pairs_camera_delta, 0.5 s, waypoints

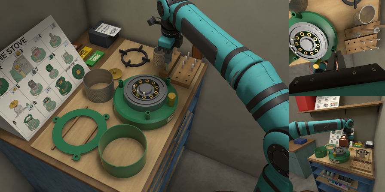R 92 -144 975, 1 65 76, 45 -68 58, 6. Camera 827, 0 -66 -75

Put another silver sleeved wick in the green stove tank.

position x=-121 y=+47 z=-48 rotation rx=-0.2 ry=-0.4 rz=+0.2 grip=-6
